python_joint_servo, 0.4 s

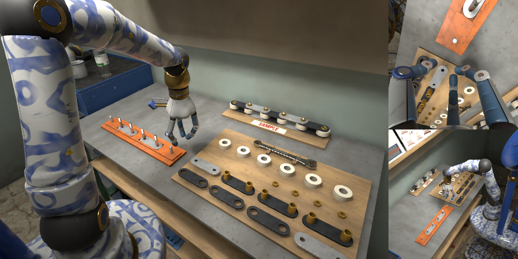R joints -42 14 -35 112 10 56 2, 446 77 104, 1 1 -100, 100 0 1, 28, tips 0 -43 147, 10 6 146, -10 6 146. Torso joints 474. Base. Camera 29 -342 542, 61 54 -58, 63 -78 -7
arm.servo_j([-0.725, 0.242, -0.609, 1.962, 0.177, 0.981, 0.035])
arm.gripper.move(0.028)
arm.move_thumb(0.000, -0.043, 0.147)
arm.move_index(0.010, 0.006, 0.146)
arm.move_middle(-0.010, 0.006, 0.146)
torso.move(0.474)
base.move(0.000, 0.000, 0.000)

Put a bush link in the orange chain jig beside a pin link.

arm.servo_j([-0.522, 0.236, -0.664, 1.979, 0.178, 0.979, -0.223])
arm.move_thumb(0.000, -0.044, 0.147)
arm.move_index(0.010, 0.005, 0.146)
arm.move_middle(-0.009, 0.005, 0.147)
